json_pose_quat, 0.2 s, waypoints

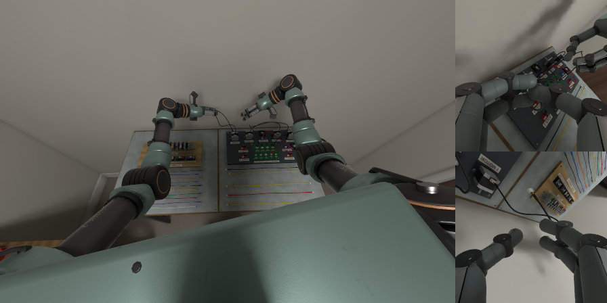R 626 -223 250, 15 69 -71, -59 64 50, 19, tips 0 -19 145, 12 18 146, -12 17 147. L 671 -78 262, 23 -85 -47, -77 -45 44, 0, tips 0 6 129, 12 -3 130, -12 -3 130. Base. Camera 121 -16 812, 49 -11 -86, -22 -98 0
{"right": {"position": [0.626, -0.223, 0.250], "rotation": [0.182, -0.262, 0.886, 0.336], "gripper": 0.019, "thumb": [0.000, -0.019, 0.145], "index": [0.012, 0.018, 0.146], "middle": [-0.012, 0.017, 0.147]}, "left": {"position": [0.671, -0.078, 0.262], "rotation": [0.407, 0.793, -0.327, 0.314], "gripper": 0.000, "thumb": [0.000, 0.006, 0.129], "index": [0.012, -0.003, 0.130], "middle": [-0.012, -0.003, 0.130]}, "base": [0.000, 0.000, 0.000]}

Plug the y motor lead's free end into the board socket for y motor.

{"right": {"thumb": [0.000, -0.018, 0.145], "index": [0.012, 0.018, 0.147], "middle": [-0.012, 0.017, 0.146]}, "left": {"gripper": 0.001, "thumb": [0.000, -0.008, 0.118], "index": [0.012, 0.010, 0.122], "middle": [-0.012, 0.009, 0.122]}}
